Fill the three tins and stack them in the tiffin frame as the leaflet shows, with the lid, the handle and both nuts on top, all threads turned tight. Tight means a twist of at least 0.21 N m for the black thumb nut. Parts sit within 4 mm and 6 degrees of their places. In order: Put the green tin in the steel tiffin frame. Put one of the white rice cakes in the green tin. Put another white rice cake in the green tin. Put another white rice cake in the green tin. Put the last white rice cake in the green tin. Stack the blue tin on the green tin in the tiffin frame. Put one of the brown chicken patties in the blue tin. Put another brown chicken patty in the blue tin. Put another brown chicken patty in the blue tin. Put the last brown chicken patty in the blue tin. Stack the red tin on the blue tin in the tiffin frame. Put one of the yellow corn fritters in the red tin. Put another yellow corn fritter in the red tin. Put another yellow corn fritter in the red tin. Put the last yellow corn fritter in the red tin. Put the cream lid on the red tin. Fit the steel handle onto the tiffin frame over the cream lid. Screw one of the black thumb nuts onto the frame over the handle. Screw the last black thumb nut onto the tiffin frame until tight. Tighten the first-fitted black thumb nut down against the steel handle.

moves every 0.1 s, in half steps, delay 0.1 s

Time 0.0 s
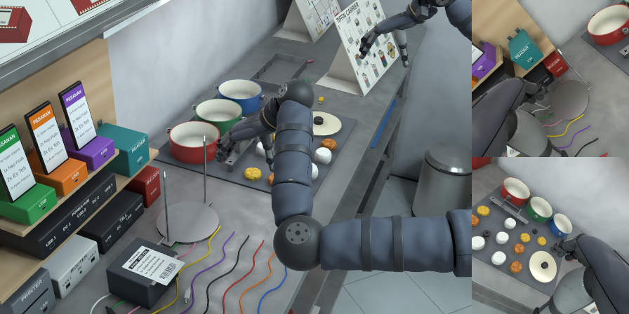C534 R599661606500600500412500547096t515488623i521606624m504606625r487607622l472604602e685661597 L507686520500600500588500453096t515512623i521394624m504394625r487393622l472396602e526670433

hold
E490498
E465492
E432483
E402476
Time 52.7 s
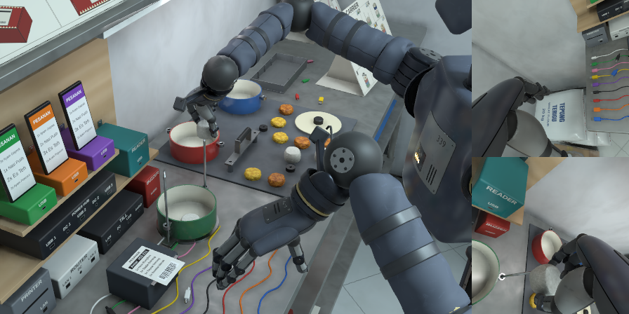C534 R481679543521597515444500583027t515517624i515575625m506544569r490540562l479540556e533620578 L506651400500600500600500507096t515512623i521394624m504394625r487393622l472396602e570645345

R489498466500532500500e472478446
R492500472500526500500e479484456
R494500480500518500500e486486466
R497500489500510500500
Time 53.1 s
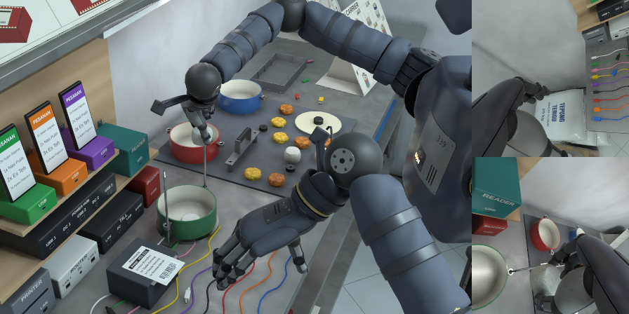C534 R479679536524597510462500592027t515517624i515575625m506544569r490540562l479540556e528616568 L506651400500600500600500507096t515512623i521394624m504394625r487393622l472396602e570645345

hold
hold
hold
hold
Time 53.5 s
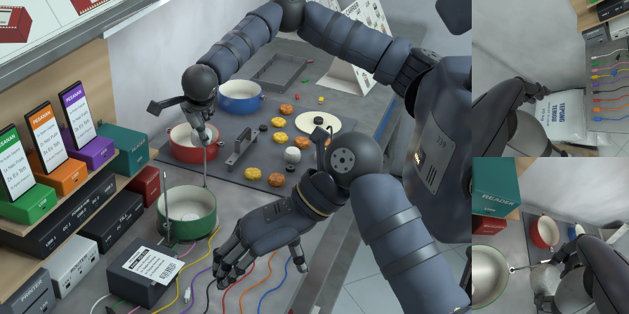C534 R479679536524597510463500593027t515517624i515575625m506544569r490540562l479540556e528616567 L506651401500600500600500507096t515512623i521394624m504394625r487393622l472396602e570645345

R500512500e500494497
R501530501e499492493
R501556501e494510494
R500580500e489536497
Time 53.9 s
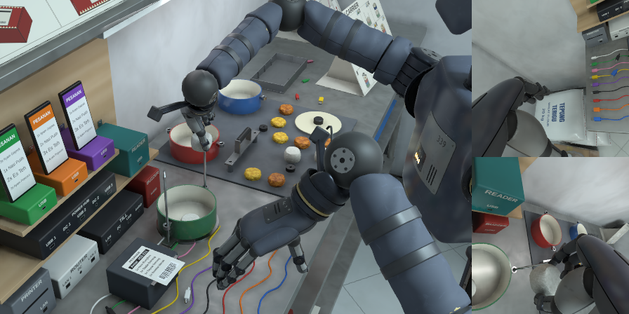C534 R479686536524597510463500593027t515517624i515575625m506544569r490540562l479540556e527616566 L506651400500600500600500507096t515512623i521394624m504394625r487393622l472396602e570645345

R499598501499498499500e486544494
R499604501e484556493
R500606500499500501500
R503606500
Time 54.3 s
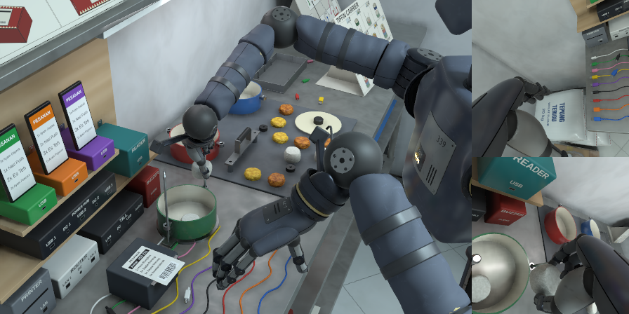C534 R479709536524597509462501593027t515517624i515575625m506544569r490540562l479540556e524628564 L506651401500600500600500507096t515512623i521394624m504394625r487393622l472396602e570645345

R501604501
R500598500
R500576500
R501554499e493528482
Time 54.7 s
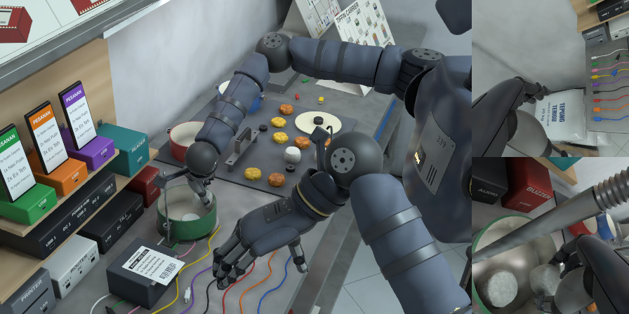C534 R479729536524597509462501593027t515517624i515575625m506544569r490540562l479540556e521641561 L506651401500600500600500507096t515512623i521394624m504394625r487393622l472396602e570645345

R501536499
R500524500i500498500
R500512500t500501500i500499500
R500504500t500499500i500501500
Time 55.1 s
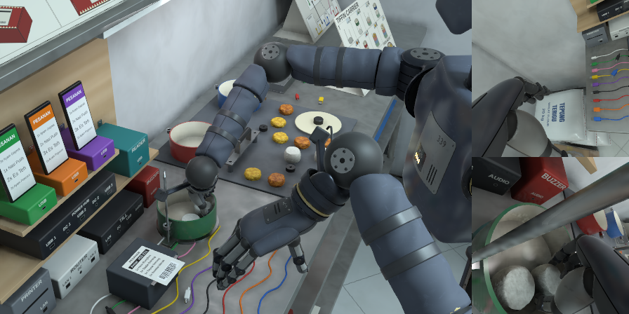C534 R479735536524597509462500593027t515517624i515575625m506544569r490540562l479540556e521644559 L506651400500600500600500507096t515512623i521394624m504394625r487393622l472396602e570645345

Rt500497500i500502500
Rt500496500i500503500
Rt500495500i500504500
Rt500494500i500506500m500500502r500500502l500500502
Rt500496500i500505500m500500504l500499502
Ri500504500m500500504r500500502l500499503
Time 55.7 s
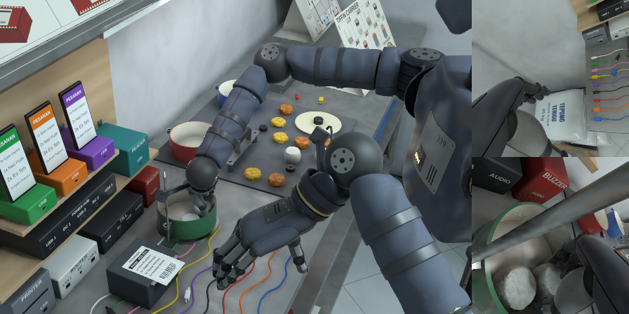C534 R479736536524597509462501593037t515511624i515582625m506544570r490540563l479540557e521644559 L506651400500600500600500507096t515512623i521394624m504394625r487393622l472396602e570645345

Rm500500503r500500502
Rr500500502
Rl500500501
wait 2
R500490500
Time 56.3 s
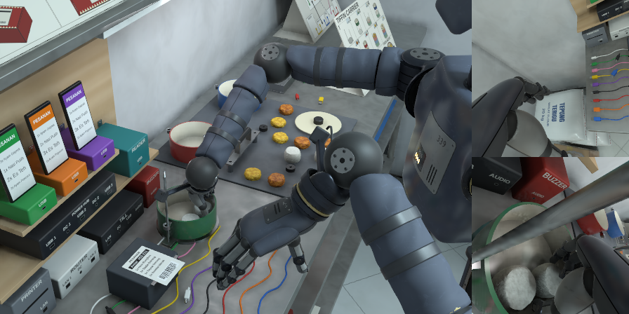C534 R479735536524597509462501593039t515509624i515584625m506543574r490540566l479539560e521644559 L506651400500600500600500507096t515512623i521394624m504394625r487393622l472396602e570645345

R500478500
R500468500
R503458500
R501436501
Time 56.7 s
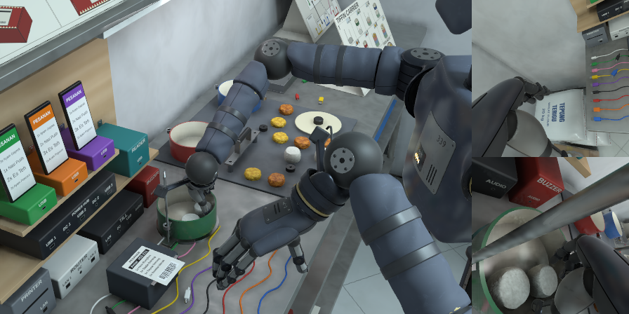C534 R479730536524597509462501593039t515509624i515584625m506543574r490540566l479539560e521640561 L506651400500600500600500507096t515512623i521394624m504394625r487393622l472396602e570645345

R500414500e506450514
R500400500e508440514
R501396501
R500394500
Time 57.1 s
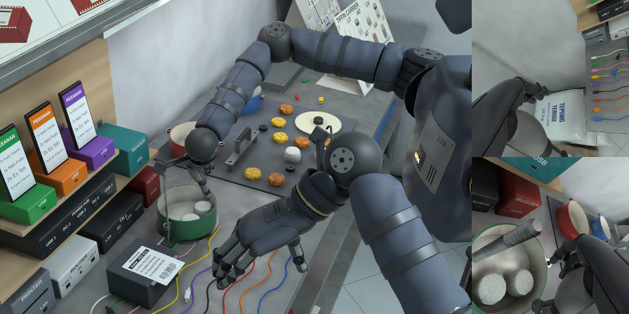C534 R479711536523597509462500593039t515509624i515584625m506543574r490540566l479539560e524628565 L506651400500600500600500507096t515512623i521394624m504394625r487393622l472396602e570645345

R500392500
R503394503e518446513
R510400510501496499500t500499500e523446517
R530424530501484499500e538456544
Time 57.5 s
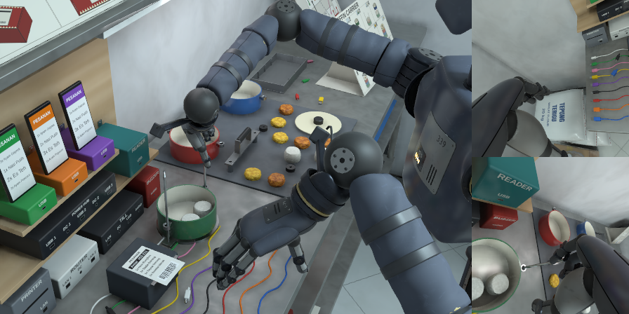C534 R479688536523597509462500592039t515509624i515584625m506543574r490540566l479539560e528617569 L506651401500600500600500507096t515512623i521394624m504394625r487393622l472396602e570645345

R552454552501472499500
R565482568503466497500
R566500572503464497500
R566512572503464497500
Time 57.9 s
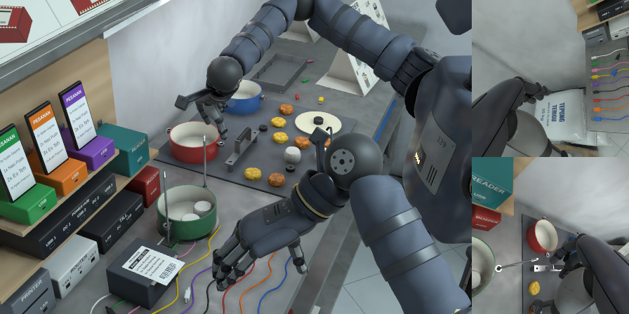C534 R490679548522596516443500582040t515509624i515584625m506543574r490540566l479539560e542614587 L506651400500600500600500507096t515512623i521394624m504394625r487393622l472396602e570645345

R568520568503464497500
R569526567503464497500
R569532569503464497500
R568540568501464499500
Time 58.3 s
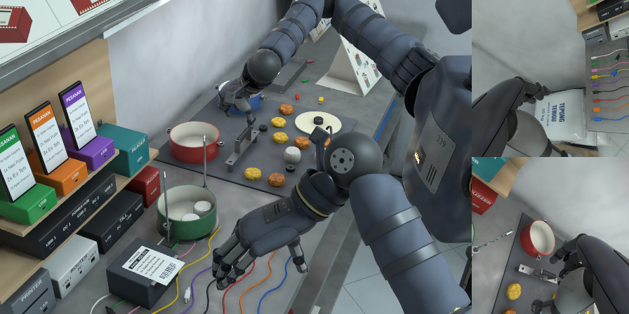C534 R505684564518596523422499563040t515509624i515584625m506543574r490540566l479539560e564624605 L506651400500600500600500507096t515512623i521394624m504394625r487393622l472396602e570645345

R568544568501464499500
R568548568501464499500
R566552567504466499500e667590517
R566556567504466499500e670572492
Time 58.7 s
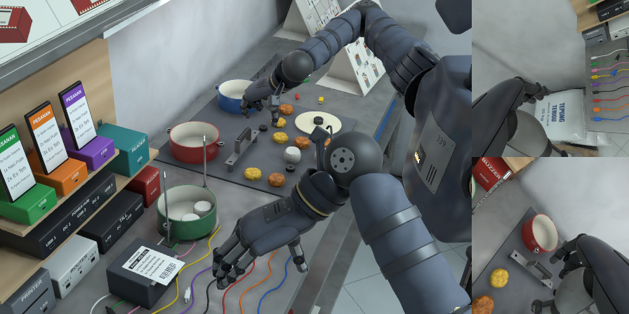C534 R519694579512595528408500540040t515509624i515584625m506543574r490540566l479539560e598644614 L506651401500600500600500507096t515512623i521394624m504394625r487393622l472396602e570645345

R565558565504466499500e670558472
R562562562503468500500
R561564561501470499500
R554560557501472499500
